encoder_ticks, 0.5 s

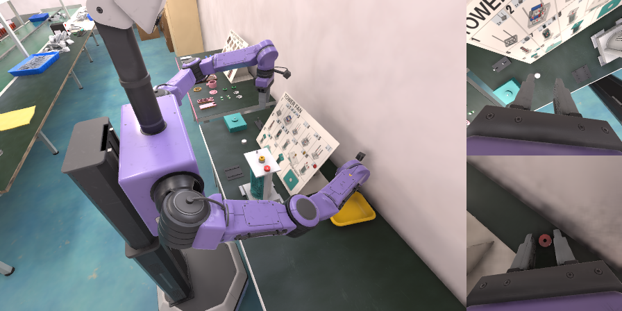R joints 66 11 105 37 70 53 -42, 727 -76 27, 40 41 -82, 71 -71 0, 34. L joints 90 58 106 101 44 134 -50, 499 272 282, -1 -1 -100, -71 -71 1, 35. Torso joints 725. Base. Camera 113 -530 812, 19 70 -69, 94 -33 -7
2803,2177,3242,2471,2848,2648,1572,34,3068,2705,3259,3203,2547,3573,1474,35,725,0,0,2048

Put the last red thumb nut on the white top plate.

2802,2147,3248,2421,2858,2639,1547,34,3067,2705,3259,3202,2548,3573,1474,35,725,0,0,2048
